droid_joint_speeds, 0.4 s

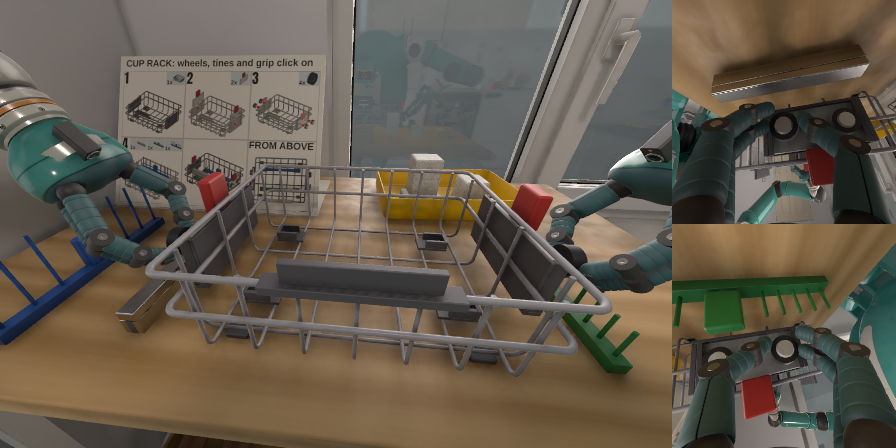R joints 2 68 5 112 110 -82 -146, 310 -312 73, -4 68 -73, -96 18 22, 26, tips 0 -22 146, 12 20 146, -12 23 147. L joints 88 54 -91 82 -44 59 -10, 476 91 67, -23 -57 -78, 83 -54 15, 26, tips 0 23 146, 12 -18 147, -12 -22 147. Torso joints 475. Base. Head -16 31. Camera 194 -25 231, 82 -24 -51, -28 -96 0

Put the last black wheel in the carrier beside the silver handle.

[0.06, -0.04, -0.07, 0.00, -0.04, 0.03, 0.03, 0.91, 0.000, -0.003, 0.000, 0.000, 0.003, 0.000, 0.000, 0.002, 0.000, 0.00, -0.03, 0.00, 0.03, -0.01, -0.05, 0.05, 0.82, 0.000, 0.000, 0.000, 0.000, 0.000, 0.000, 0.000, 0.000, 0.000, 0.000, 0.000, 0.000, 0.000, 0.00, 0.00]
